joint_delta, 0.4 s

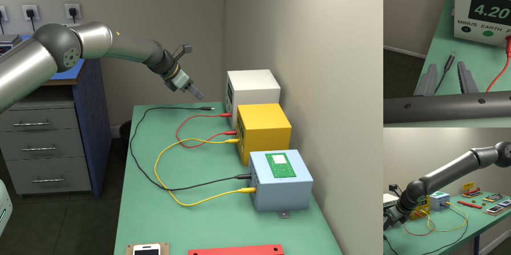R joints -48 69 15 49 -60 39 -109, 600 616 71, 64 22 -74, 32 -95 0, 32. Torso joints 525. Base. Camera 517 -471 624, 5 84 -53, 100 -7 -1

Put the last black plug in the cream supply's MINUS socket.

R503527503470501494485500 B500500500
